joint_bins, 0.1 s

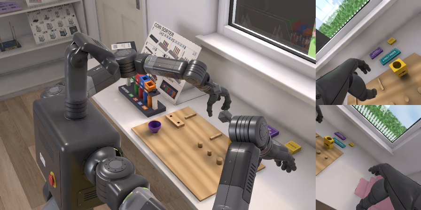R joints 93 85 -50 118 -94 90 -149, 419 -396 273, 0 0 -100, 100 0 0, 96, tips 15 -12 123, 21 106 124, 4 106 125, -13 107 122, -28 104 102. L joints 102 19 -85 86 59 -82 67, 612 28 162, 0 0 -100, -100 0 0, 54, tips 15 -12 124, 23 -81 125, 6 -81 125, -10 -40 66, -22 -39 60. Torso joints 190. Base. Camera -201 -881 985, 43 72 -55, 85 -53 -3

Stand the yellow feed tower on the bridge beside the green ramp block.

128 128 128 128 128 128 128 255 128 128 128 128 128 128 128 128 128 128 128 128 128 128 128 127 114 127 114 127 130 128 146 128 128 128 128 128 128 128 128 128 128 128 128 128 128 128 129 128 128 128
